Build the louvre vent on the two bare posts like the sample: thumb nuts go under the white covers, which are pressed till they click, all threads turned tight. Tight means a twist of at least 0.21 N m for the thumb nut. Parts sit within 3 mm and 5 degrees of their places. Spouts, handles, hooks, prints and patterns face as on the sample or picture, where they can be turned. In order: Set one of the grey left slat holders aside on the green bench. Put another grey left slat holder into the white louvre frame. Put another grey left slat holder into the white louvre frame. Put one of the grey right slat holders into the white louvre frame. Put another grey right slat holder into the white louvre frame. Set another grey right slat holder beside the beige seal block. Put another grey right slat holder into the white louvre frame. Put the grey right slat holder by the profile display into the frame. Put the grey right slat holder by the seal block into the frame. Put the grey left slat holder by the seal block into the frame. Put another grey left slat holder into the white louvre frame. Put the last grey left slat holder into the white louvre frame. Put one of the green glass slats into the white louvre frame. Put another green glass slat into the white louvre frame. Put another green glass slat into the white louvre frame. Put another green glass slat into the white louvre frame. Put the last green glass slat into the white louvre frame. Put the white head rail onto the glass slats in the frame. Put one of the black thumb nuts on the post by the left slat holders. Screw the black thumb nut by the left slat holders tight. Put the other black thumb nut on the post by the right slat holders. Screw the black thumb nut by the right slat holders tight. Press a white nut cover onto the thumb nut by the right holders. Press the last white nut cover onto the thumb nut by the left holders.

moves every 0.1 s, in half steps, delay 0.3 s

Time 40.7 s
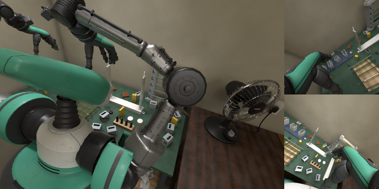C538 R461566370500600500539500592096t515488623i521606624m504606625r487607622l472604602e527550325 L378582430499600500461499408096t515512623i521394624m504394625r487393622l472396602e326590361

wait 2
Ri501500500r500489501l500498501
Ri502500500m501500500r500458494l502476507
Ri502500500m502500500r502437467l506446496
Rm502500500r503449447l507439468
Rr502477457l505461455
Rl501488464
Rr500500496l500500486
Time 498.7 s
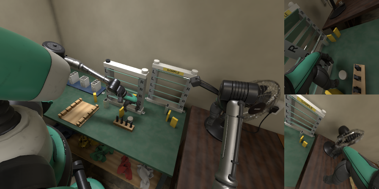C538 R572593337502600499564499577066t515506625i523587626m506587626r490540566l479539560e535597255 L495662411500600500404500472054t515488624i524419625m506418625r491460566l479461559e395578413

L497552499
L497564499
L499558498501500497500
L498554501
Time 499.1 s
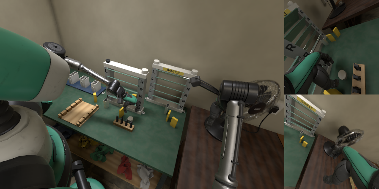C538 R572593337502600499564499577066t515506625i523587626m506587626r490540566l479539560e535597255 L494666410500600500404500472054t515488624i524419625m506418625r491460566l479461559e395578413

L498546501
L500536500
L500526500
L500520500
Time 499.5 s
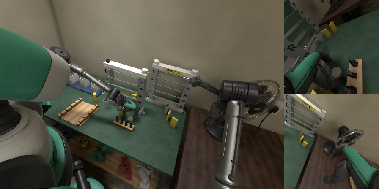C538 R572593337502600499564499577066t515506625i523587626m506587626r490540566l479539560e535597255 L494679410501600500404501472054t515488624i524419625m506418625r491460566l479461559e399584413

L500516500
hold
hold
L498504501
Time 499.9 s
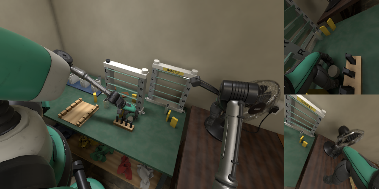C538 R572593337502600499564499577066t515506625i523587626m506587626r490540566l479539560e535597255 L494684410501600501404501472054t515488624i524419625m506418625r491460566l479461559e401587413

Lt501499500
Lt501497500i500503500m501503500
L497494499t500491500i500508500m501508500
L497486499t500488500i500512500m500512500
L500486500t500489500i500510500m500511500
Lt501492499i500504499m500504499r499500499
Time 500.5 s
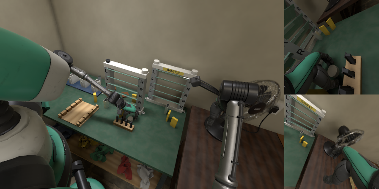C538 R572593337502600499564499577066t515506625i523587626m506587626r490540566l479539560e535597255 L494684410501600500404501472054t515488624i524419625m506419625r491460566l479461559e401588413

Lt502479495i499510498m500508497r499500497l500500498
Lt504466488i498516495m499514494r500500497
Lt504465486i497519494m499516493r500500497l501500497
L500494500t504464486i497522494m499519493r500500497
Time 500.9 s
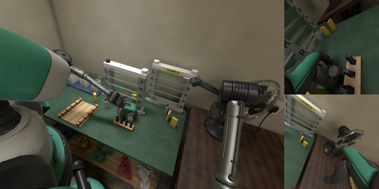C538 R572593337502600499564499577066t515506625i523587626m506587626r490540566l479539560e535597255 L494682410501600501404501472034t515479625i524429626m506430625r490460566l479461559e400587413

L500470500t503466487r500500497l501499498
L498440501t503467488i498521494m500517494r500500497l500500498
L496418501500498500500t502471489i498517495m500514495r500500497l500500498
L494410500500494500500t501476492i498513496m500511496l500500498e468464499
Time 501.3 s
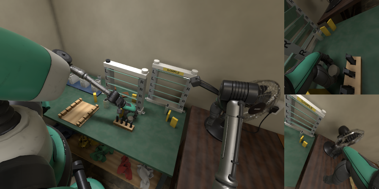C538 R572593337502600499564499577066t515506625i523587626m506587626r490540566l479539560e535597255 L494682410501600501404501472030t516475624i524429625m506430624r490460562l479461556e400587413

L485406501500488500500t501481495i498511498m500509498r500499497l500499498e458466496
L477404502499480503500t501484496i498509498m500507498l500499498
L468402505498474501500t501484496
L460406506498468501500t501486497i499509498m500507498r500499499l500499499
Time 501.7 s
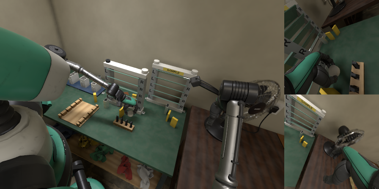C538 R572593337502600499564499577066t515506625i523587626m506587626r490540566l479539560e535597255 L494666411501600501405502470031t515476624i524430625m506431625r490460559l479460554e394580413

L458408507499464503500t501484496i499510497r500498499l500499499
L458410507499462503500t501479495i499512497m500509497
L458410509501462502500t502477494i498512497m500510497
L457410509500462500500t502475493i498513497m500511496r499499500
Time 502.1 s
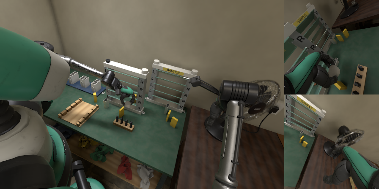C538 R572593337502600499564499577066t515506625i523587626m506587626r490540566l479539560e535597255 L487646412501600501412502453032t515477624i524430626m506430625r490459557l478459552e382577411

L457410509498462501500t502476493
L457412509499462503500
L456416514499462503500t502477493
L456422520501462502500
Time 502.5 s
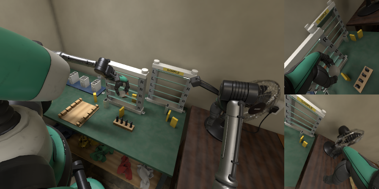C538 R572593337502600499564499577066t515506625i523587626m506587626r490540566l479539560e535597255 L478627413501600501428502430031t514476624i524430625m506431625r490457556l478458551e374576408

L457430528500462500500
L455438535498462501500
L455446542499462503500
L454454550501462502500t502478494m500510497
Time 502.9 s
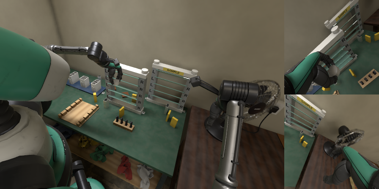C538 R572593337502600499564499577066t515506625i523587626m506587626r490540566l479539560e535597255 L469609416501600501450501413031t514476624i524430626m506431625r490457556l478458551e372574407

L455462557500462500500
L453470564500462500500
L453478570500462500500
L453486576501462502500t502479495i499512497
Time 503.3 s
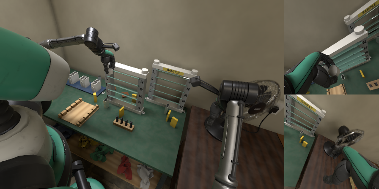C538 R572593337502600499564499577066t515506625i523587626m506587626r490540566l479539560e535597255 L459597425501600500476501403031t514476624i524430626m506431625r490457556l478458551e370573406

L453494581501462502500t502480495m500509497
L453498583500464500500
L458500573500470500500t502480495i498511497
L469500556501476502500
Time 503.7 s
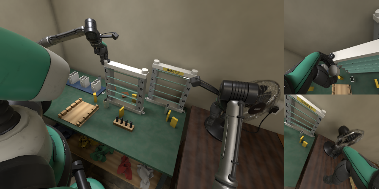C538 R572593337502600499564499577066t515506625i523587626m506587626r490540566l479539560e535597255 L449592439501600500504500400031t514476624i524430626m506431625r490457556l478458551e369574406

L484498531
L495498510502496499500
hold
hold
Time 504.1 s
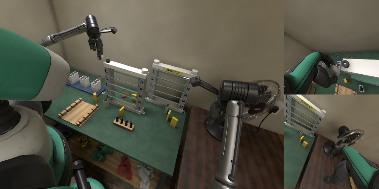C538 R572593337502600499564499577066t515506625i523587626m506587626r490540566l479539560e535597255 L440592455501600499526499404031t514477624i524430625m506431625r490457556l478458551e370574406

L522502507
L544506516502500499500
L552508520
L544508516502500499500
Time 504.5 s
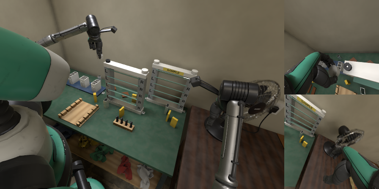C538 R572593337502600499564499577066t515506625i523587626m506587626r490540566l479539560e535597255 L440592456501600500528500404031t514477624i524430625m506431625r490457556l478458551e370574406

L527510509
L510512503
L500512500
L497512499
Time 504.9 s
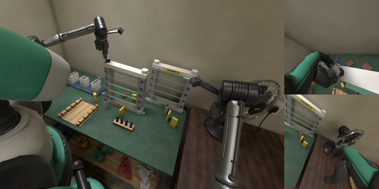C538 R572593337502600499564499577066t515506625i523587626m506587626r490540566l479539560e535597255 L449594460501600501528501404031t514477624i524430625m506431625r490457556l478458551e378571409

hold
L498510501t502478494i498513497m500510497
Lt502476493i498514496m500511496
Lt502475493i498515496
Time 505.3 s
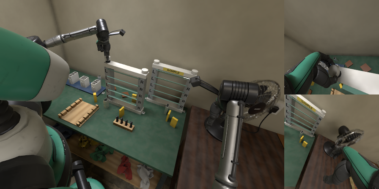C538 R572593337502600499564499577066t515506625i523587626m506587626r490540566l479539560e535597255 L450595460502600502528501404031t515476624i524430625m506431625r490457556l478458551e378572409

Lm500512496
L501510502t502474492
L499508504
hold
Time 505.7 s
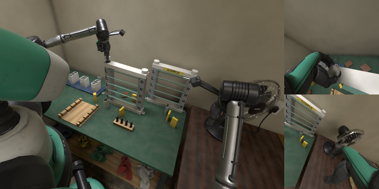C538 R572593337502600499564499577066t515506625i523587626m506587626r490540566l479539560e535597255 L450595460502600502528501404031t515476624i524430625m506431625r490457556l478458551e378572409

L497510503
L494510500t503475492m500511496
hold
L497510497t502477493i498514496
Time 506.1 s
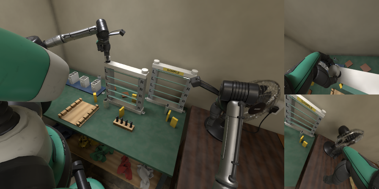C538 R572593337502600499564499577066t515506625i523587626m506587626r490540566l479539560e535597255 L450595460502600501528501404031t514476624i524430625m506431625r490457556l478458551e378572409

L499508496
L501508497t501476493i497515496
L504508499t501475493i497516496m500512496
L504508501
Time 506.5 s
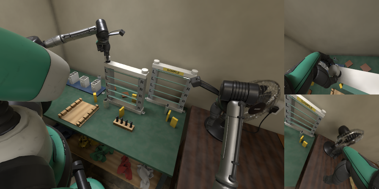C538 R572593337502600499564499577066t515506625i523587626m506587626r490540566l479539560e535597255 L450595460502600502528501404031t516476624i524430625m506431625r490457556l478458551e378572409

L503508503
L501508504
L499508504
L498510501
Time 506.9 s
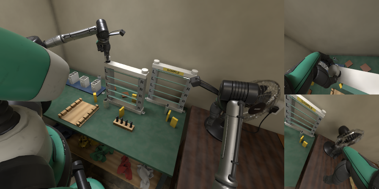C538 R572593337502600499564499577066t515506625i523587626m506587626r490540566l479539560e535597255 L450595460502600502528501404031t514476624i524430625m506430625r490457556l478458551e378572409

L497510499
hold
hold
L497496499
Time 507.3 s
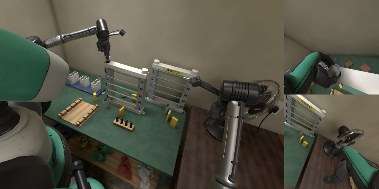C538 R572593337502600499564499577066t515506625i523587626m506587626r490540566l479539560e535597255 L450595460502600502528501404031t514476624i523430625m506431625r490457556l478458551e378572409

L495484498t503476493i498514496m500511497
L480480492501500502500
L463482486
L455490482499500503500
L455494482t502477494i498513497m500509497
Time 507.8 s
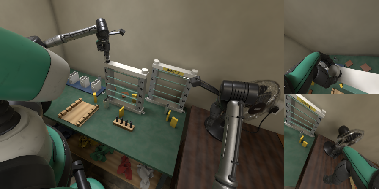C538 R572593337502600499564499577066t515506625i523587626m506587626r490540566l479539560e535597255 L450594460501600501528501404031t514477624i523430625m506431625r490457556l478458551e378572409

L473498491t502478494
Li499512497
L502500499t502479495
hold
